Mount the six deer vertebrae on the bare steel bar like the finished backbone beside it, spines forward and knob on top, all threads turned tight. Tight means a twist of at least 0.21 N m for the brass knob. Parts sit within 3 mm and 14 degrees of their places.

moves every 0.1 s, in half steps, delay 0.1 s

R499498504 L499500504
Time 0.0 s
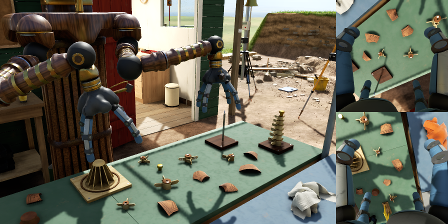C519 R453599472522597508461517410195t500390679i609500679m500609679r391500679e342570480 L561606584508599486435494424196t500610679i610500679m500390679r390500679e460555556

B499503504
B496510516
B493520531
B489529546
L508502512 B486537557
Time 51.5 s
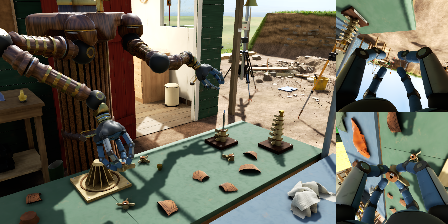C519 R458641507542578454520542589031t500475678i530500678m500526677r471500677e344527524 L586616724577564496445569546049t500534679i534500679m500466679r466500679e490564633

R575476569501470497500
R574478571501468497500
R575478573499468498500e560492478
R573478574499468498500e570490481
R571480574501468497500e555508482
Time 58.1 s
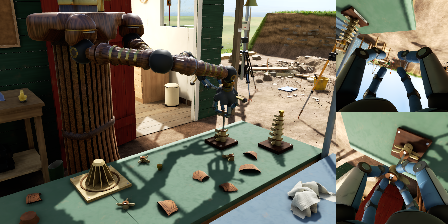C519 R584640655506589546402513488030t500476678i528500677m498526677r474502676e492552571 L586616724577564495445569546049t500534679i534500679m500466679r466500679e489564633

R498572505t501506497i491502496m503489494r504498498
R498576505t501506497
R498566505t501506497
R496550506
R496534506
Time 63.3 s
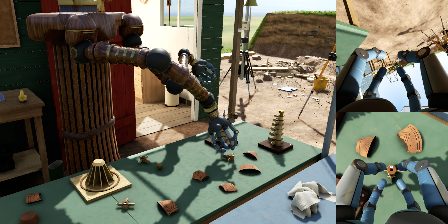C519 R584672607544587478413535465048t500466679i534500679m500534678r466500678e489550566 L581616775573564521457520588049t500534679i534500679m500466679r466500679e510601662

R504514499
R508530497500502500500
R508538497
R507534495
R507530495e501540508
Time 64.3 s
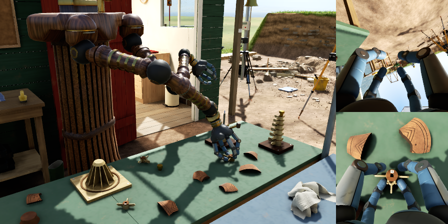C519 R587684605543587477413534465048t500466679i534500679m500534678r466500679e489563568 L581616774573564521457520588049t500534679i534500679m500466679r466500679e510601662

R498498501
R497498499500502500500t500503500i497500500m500498501r502500501
Rt500505500i494500500m500496501r504500501
Rt500506500m500496500r505500500
Rt500505500i494500500m500494500r506500500
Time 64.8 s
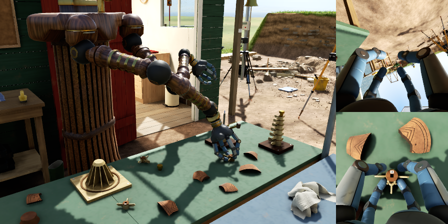C519 R587685605543587477412534466044t500468679i532500679m500532679r468500679e489563568 L581616775573564521457520588049t500534679i534500679m500466679r466500679e510601662

Rt500505500i494500500m500494500r506500500
Rt500505500i494500500m500499500r501501500
Rt500501500i497500499m500497499r503501499
Rt500504498i493500496m499492496r509501496
Rt500507495i488500493m499486493r514501493
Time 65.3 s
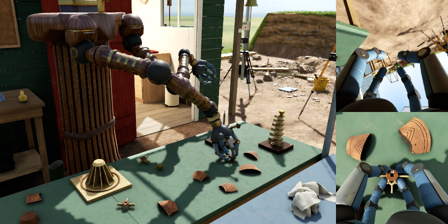C519 R587684605543587477412534466036t500474680i526500680m501529680r471499680e489563568 L581616775573564521457520588049t500534679i534500679m500466679r466500679e510601662

Rt500509495i486500493m499485493r516501492
Ri487499494
Ri488498494r513503494
hold
Ri488497494m498486494
hold
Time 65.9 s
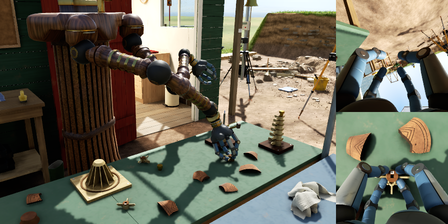C519 R587685605543587477412534466031t500476678i524501678m501527679r474498679e489563568 L581616775573564521457520588049t500534679i534500679m500466679r466500679e510601662

R498496501
R498484501
R496466501499500498500r513504494
R493444498498502494500
R489426500495506491500
R485410499492508488500
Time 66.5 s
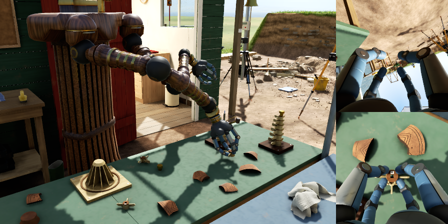C519 R587676605545586475413537467031t500476678i524501678m501526679r474498679e489558566 L581616774573564521457520588049t500534679i534500679m500466679r466500679e510601662

R482402502488510485500i488496494m497487493r513505494e501440496
R479400506488512485500e500438500
R478400510489512487500e503442508
R483400517490512489500
R487402528490512491500
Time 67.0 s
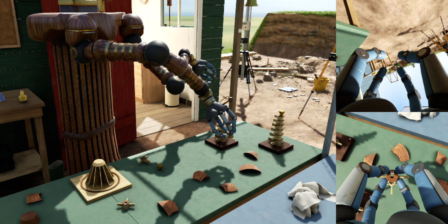C519 R582649606553576463416545471031t500476678i524501678m501526678r474498679e488542563 L581616775573564521457520588049t500534679i534500679m500466679r466500679e510601662

R493408545489514493500
R499418562492514496500
R507434578496516499500i488495495m496487494r513506494
R511448590497516503500
R510464598501516508500e538502595
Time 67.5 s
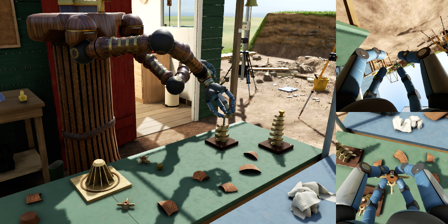C519 R582627621551571452414547479031t500476678i524500678m501526678r474499679e493531575 L581616775574564521457520588049t500534679i534500679m500466679r466500679e510601662

R508476601506516511500
R505484602510516511500
R501492597513514512500t500506497i490500494r514506493
R499502585515512512500
R496514567515510512500
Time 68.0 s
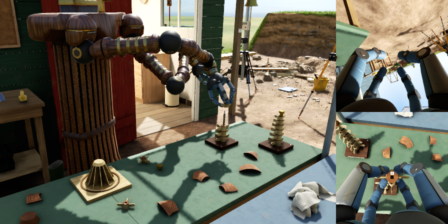C519 R584622649535580452408538496030t500477677i522497678m501527679r474499679e502534599 L581616775573564521457520588049t500534679i534500679m500466679r466500679e510601662

R494522536509506507500t500505498i491501496m495486494r513505494
R496520512505502502500
R497512499
Ri491502496m495486493r514505493
hold
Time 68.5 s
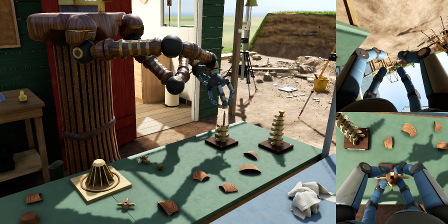C519 R584627656529585456406534502029t500478677i522498677m501527679r474499679e504539606 L581616774573564521457520588049t500534679i534500679m500466679r466500679e510601662

hold
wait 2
R497498497t500504498i492503496m495485493r514504493
hold
R497498497500502500500
hold
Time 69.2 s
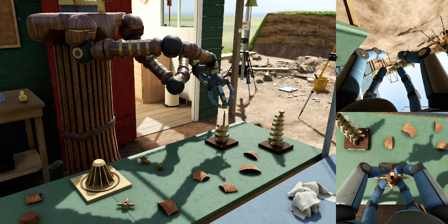C519 R584627656530585456406534502029t500478677i522499677m500527679r474499679e503539606 L581616775573564521457520588049t500534679i534500679m500466679r466500679e510601662

hold
R497496499505500502500t500503498m495485492r514505493
R497496499508500506500
R499498496510500505500
R499500496510500505500i493503497
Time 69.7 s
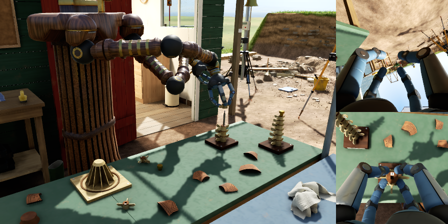C519 R584627656527587458405532503030t500478677i522499677m500527679r474499679e503539605 L581616775573564521457520588049t500534679i534500679m500466679r466500679e510601662

R499498498511498507500t500503499
R499498498509498507500
R497500499508500506500i493503497
R499502498510500505500
R499508496510500505500i493504497
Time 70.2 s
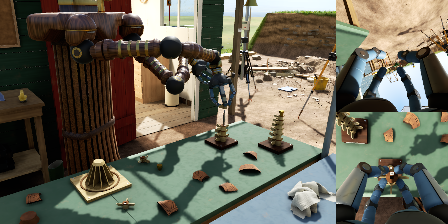C519 R584628656522591466403526505030t500478677i522499678m500527679r474499679e503541601 L581616775573564521457520588049t500534679i534500679m500466679r466500679e510601662

R497514497506500504500
R497516499503500501500
R498516501
R497516499
R496516499r515506493
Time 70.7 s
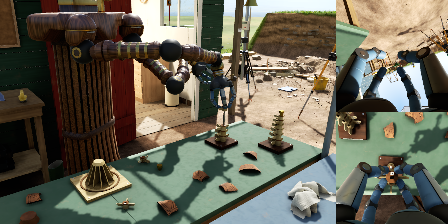C519 R584632656520594471403523507030t500478677i522500678m500527679r474499679e503544600 L581616775573564521457520588049t500534679i534500679m500466679r466500679e510601662

R496516499
R496516499t500502499
R496516499
R496518499i493502497
R496530501r514507493
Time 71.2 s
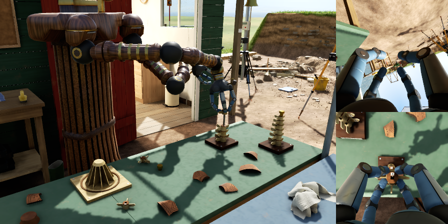C519 R584637656520594471403523507029t500478677i523501678m500526678r474498678e503546600 L581616775573564521457520588049t500534679i534500679m500466679r466500679e510601662

R496542501
R496552501
R496554501
R496544501
R496528501
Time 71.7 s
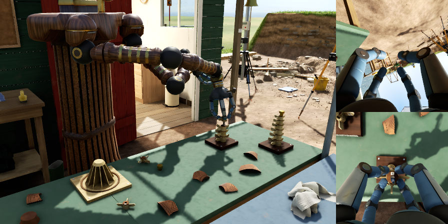C519 R584649656520594471403522507029t500477677i523500678m501526678r475498678e503553602 L581616775573564521457520588049t500534679i534500679m500466679r466500679e510601662

R496516499i492502496
R496510499t500502499i494501497m496489495r510504495
R496504501t500501500i498500499m498496499r504502499
R496500501t500499500i501500500m500501500r499500500
Rt500499500m500501500
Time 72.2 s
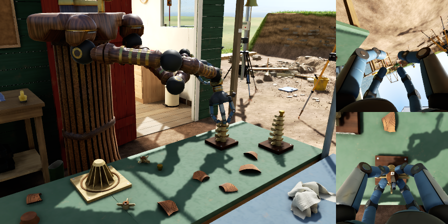C519 R584654656520594471403523507030t500477678i524500679m501526678r475498678e503556603 L581616775573564521457520588049t500534679i534500679m500466679r466500679e510601662

Rt500498500i501501500m499502500r498501500
Rt500497500i502501500m499502500r497501500
Rt500494500i507501500m499506500r493502500
Rt500491500i512500499m498510499r489502500
Rt500492501i509500500m498508500r493502500
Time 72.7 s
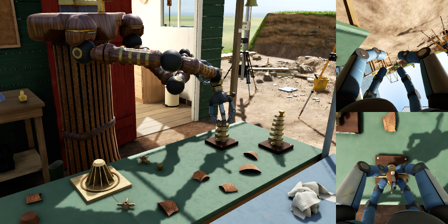C519 R584654656520594471403523507038t500473678i528501679m502530679r471498678e503556603 L581616775573564521457520588049t500534679i534500679m500466679r466500679e510601662

Ri505500500m499503501
hold
Rt500499500
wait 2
R491472505 L496498525500496500500
R486444514 L498498554500492500500e532502535
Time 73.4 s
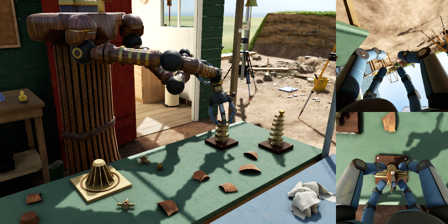C519 R584654656520594471403523507052t500465679i536500679m500536679r464500678e503556603 L581616775573564521457520588049t500534679i534500679m500466679r466500679e510601662

R483420523 L499498579500488500500e548496551
R478406527 L498498594500486500500e553494560
R469404520497504499500 L498496601502484499500e551496565
R460416506492506496500 L498496601501482497500e546494564
R442450474487512492500 L499496598501482497500e543492566
